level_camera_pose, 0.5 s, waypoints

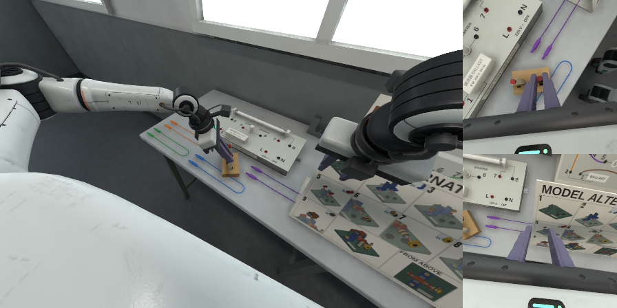R 244 307 207, 25 91 34, 82 0 -58, 38. L -7 449 362, 42 91 2, 6 0 -100, 13. Base. Head 25 50. Camera 549, 0 77 64, 100 0 0
R561577302525591534582500442038 L498612340542591502506500400013 B500500500 E500500

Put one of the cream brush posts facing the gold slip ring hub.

R561577302524591534582500442038 L496583340542591502506500400000 B500500499
